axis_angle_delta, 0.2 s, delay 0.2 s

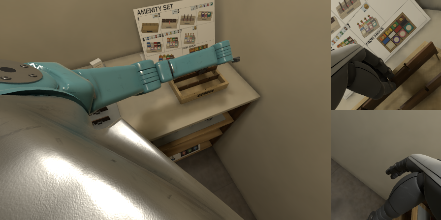R 138 -321 682, 0 0 -100, 88 -48 0, 96, tips 15 -12 123, 21 106 124, 4 106 125. L 618 263 920, 5 5 -100, -51 -86 -7, 0, tips 16 -39 124, 23 -54 125, 7 -52 125. Base. Head 40 58. Camera 98 44 1419, 40 34 -85, 65 -76 0

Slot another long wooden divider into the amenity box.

right thumb: 0.0 0.0 0.0
left position: -0.2 0.1 -0.4; rotation: 0.58 0.57 0.58 0.6; thumb: 0.2 -1.5 -0.6; index: -0.1 0.7 -0.3; middle: -0.1 0.8 -0.4
base: 0.0 0.0 0.0
head: -0.1 0.0
